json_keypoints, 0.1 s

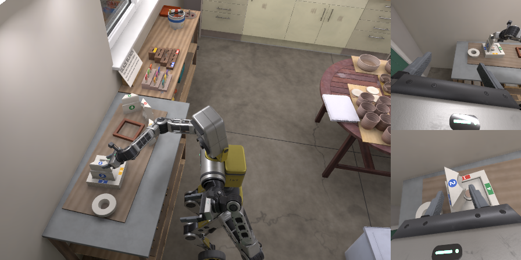R 641 -56 217, 75 -13 -65, -18 -98 -1, 60. L 184 335 462, 93 -4 -36, -14 -96 -25, 110. Base. Camera 193 892 1613, -3 -66 -75, -100 0 4
{"right": {"points": [551.2, -40.8, 295.1, 648.2, -17.3, 217.6, 634.2, -95.7, 217.2]}, "left": {"points": [72.1, 339.6, 506.0, 174.6, 272.5, 445.8, 192.9, 396.9, 478.8]}, "base": [0.0, 0.0, 0.000]}

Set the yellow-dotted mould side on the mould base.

{"right": {"points": [521.1, -35.3, 324.9, 621.0, -21.1, 246.3, 593.2, -105.2, 245.8]}, "left": {"points": [72.1, 339.6, 506.0, 174.6, 272.5, 445.8, 192.9, 397.0, 478.8]}}
